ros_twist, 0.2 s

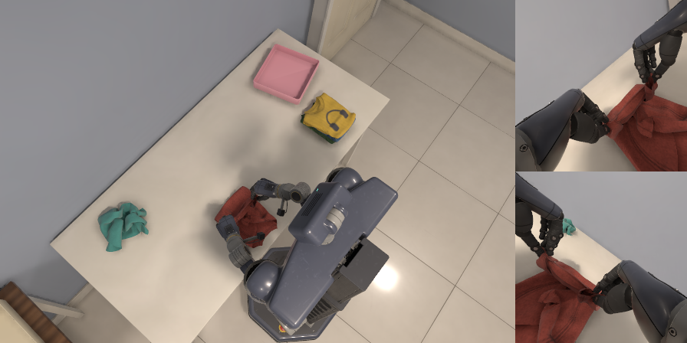R 367 -84 106, 28 22 -93, 91 24 33, 0, tips 16 37 125, 21 52 126, 4 48 125, -12 47 121, -28 49 110. L 366 68 107, 25 -24 -94, -88 33 -33, 1, tips 15 -34 125, 21 -50 125, 3 -51 126, -12 -47 121, -27 -49 109. Base. Camera -15 397 1747, 25 -32 -91, -76 -65 2

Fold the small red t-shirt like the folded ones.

right_twist: {linear: {x: -0.114, y: -0.002, z: -0.075}, angular: {x: 0.04, y: -0.14, z: 0.00}}
right_gripper: {position: 0.000}
right_thumb: {thumb_x: 0.000, thumb_y: 0.000, thumb_z: 0.000}
right_index: {index_x: 0.000, index_y: 0.000, index_z: 0.000}
right_middle: {middle_x: 0.000, middle_y: 0.000, middle_z: 0.000}
right_ring: {ring_x: 0.000, ring_y: 0.000, ring_z: 0.000}
right_little: {little_x: 0.000, little_y: 0.000, little_z: 0.000}
left_twist: {linear: {x: -0.109, y: -0.005, z: -0.078}, angular: {x: -0.09, y: -0.15, z: 0.00}}
left_gripper: {position: 0.000}
left_thumb: {thumb_x: 0.000, thumb_y: 0.000, thumb_z: 0.000}
left_index: {index_x: 0.000, index_y: 0.000, index_z: 0.000}
left_middle: {middle_x: 0.000, middle_y: 0.000, middle_z: 0.000}
left_ring: {ring_x: 0.000, ring_y: 0.000, ring_z: 0.000}
left_little: {little_x: 0.000, little_y: 0.000, little_z: 0.000}
cmd_vel: {linear: {x: 0.000, y: 0.000}, angular: {z: 0.00}}
